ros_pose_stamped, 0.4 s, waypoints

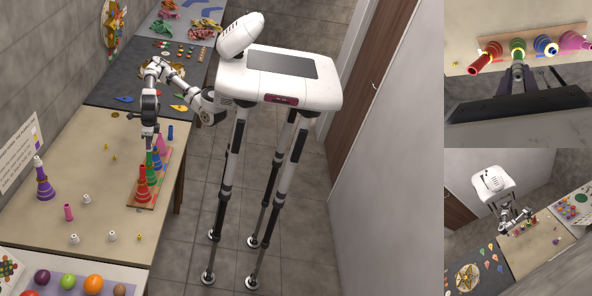R 496 184 243, 0 0 -100, 10 -99 0, 23. Base. Camera 179 1418 1301, 0 -77 -63, -99 -10 12
pose: {position: {x: 0.4959, y: 0.1836, z: 0.2426}, orientation: {x: 0.999, y: 0.051, z: -0.001, w: 0.002}}
gripper: {position: 0.0233}
base: {forward: 0.0000, left: 0.0000, turn_left: 0.000}

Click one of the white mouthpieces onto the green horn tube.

pose: {position: {x: 0.4959, y: 0.1836, z: 0.2381}, orientation: {x: 0.999, y: 0.051, z: 0.000, w: 0.002}}
gripper: {position: 0.0134}
base: {forward: 0.0000, left: 0.0002, turn_left: 0.000}
